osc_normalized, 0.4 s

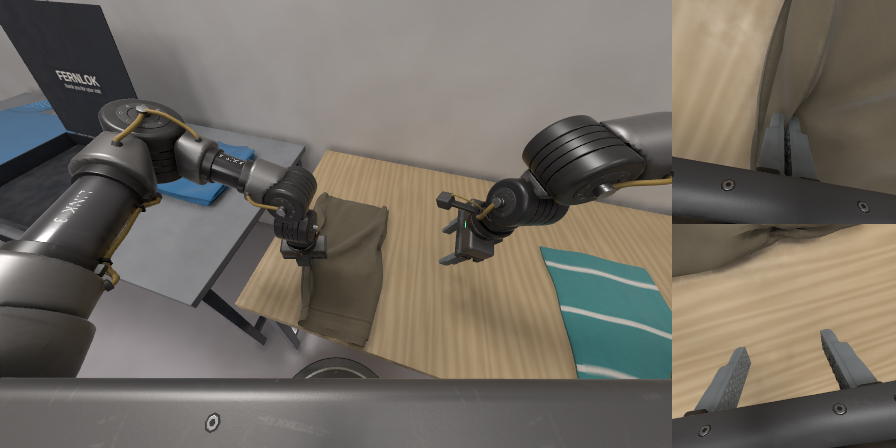R 410 -260 973, 25 10 -96, 93 -29 21, 71. L 438 75 845, 13 -4 -99, -1 -100 4, 3. Base. Head 0 52. Camera 125 0 1417, 62 0 -79, 0 -100 0

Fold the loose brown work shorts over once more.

[0.000, 0.000, 0.000, 0.000, 0.000, 0.000, -0.28, 0.002, 0.027, 0.028, -0.083, 0.022, 0.001, 0.96, 0.000, 0.000, 0.000, 0.000, 0.000]
